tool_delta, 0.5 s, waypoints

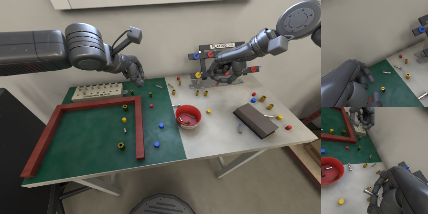R 202 287 357, -5 100 -6, -80 0 60, 0, tips 18 36 106, 20 53 108, 7 44 63, -10 42 57, -22 41 51. L -70 291 371, 40 92 2, 4 0 -100, 9, tips 17 -30 107, 18 -64 108, 6 -43 74, -10 -40 66, -22 -39 60. Base. Camera 405, -2 76 64, 100 2 0

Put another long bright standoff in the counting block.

R552588490484530574501t500505498i501494497m500500500r499500500l500500500 L500500500500500500499t500500500i500500500m500500500r500500500l500500500 B500500500
